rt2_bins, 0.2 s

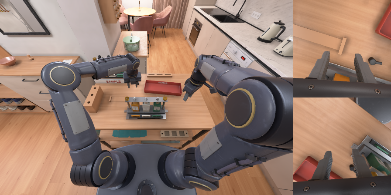R 400 -243 224, 0 1 -100, -63 78 0, 36. L 552 103 162, 15 10 -98, 22 -97 -7, 44. Base. Head 0 53. Camera 48 0 683, 61 0 -80, 0 -100 0

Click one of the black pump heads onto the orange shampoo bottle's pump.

0 117 88 132 127 128 169 171 166 120 110 131 112 148 152 128 128 128 128 128
